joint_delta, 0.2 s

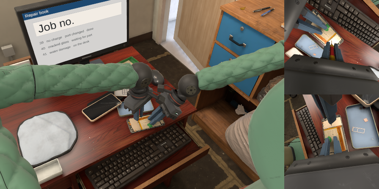R joints 80 64 -112 121 90 -26 -30, 608 -194 21, 15 66 -74, 97 -22 0, 13. L joints 88 14 -108 105 83 -72 111, 629 -139 60, 0 -1 -100, -32 95 -1, 13. Torso joints 657. Base. Camera 95 211 824, 58 -40 -71, -53 -85 4

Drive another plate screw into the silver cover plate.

R495495496495494502503501 L487502509499489491724487 T504 B500500500
